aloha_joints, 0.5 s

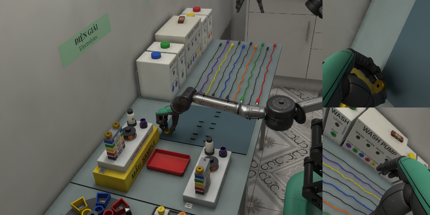R joints 130 62 -75 96 -94 98 -147, 519 -297 339, 0 0 -100, 100 0 0, 96, tips 15 -12 123, 21 106 124, 4 106 125, -13 107 122, -28 104 102. L joints 96 41 -80 49 86 -53 -27, 743 347 40, 11 20 -97, -87 49 0, 19, tips 15 -28 124, 24 -62 125, 6 -63 125, -10 -40 62, -21 -39 56. Torso joints 182. Base. Camera 292 1412 929, 34 -76 -56, -93 -35 -8
[1.678, 0.710, -1.393, 0.859, 1.501, -0.931, -0.463, 0.20, 0.015, -0.028, 0.124, 0.024, -0.062, 0.125, 0.006, -0.063, 0.125, -0.010, -0.040, 0.062, -0.021, -0.039, 0.056, 2.263, 1.079, -1.303, 1.671, -1.633, 1.706, -2.564, 1.00, 0.015, -0.012, 0.123, 0.021, 0.106, 0.124, 0.004, 0.106, 0.125, -0.013, 0.107, 0.122, -0.028, 0.104, 0.102, 0.182, 0.000, 0.000, 0.000]

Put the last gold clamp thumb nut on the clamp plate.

[1.801, 1.031, -1.477, 1.304, 1.174, -1.115, 0.262, 0.05, 0.016, -0.039, 0.122, 0.023, -0.056, 0.124, 0.006, -0.057, 0.124, -0.010, -0.040, 0.058, -0.021, -0.040, 0.052, 2.264, 1.079, -1.302, 1.670, -1.632, 1.707, -2.565, 1.00, 0.015, -0.012, 0.123, 0.021, 0.106, 0.124, 0.004, 0.106, 0.125, -0.013, 0.107, 0.122, -0.028, 0.104, 0.102, 0.182, 0.000, 0.000, 0.000]
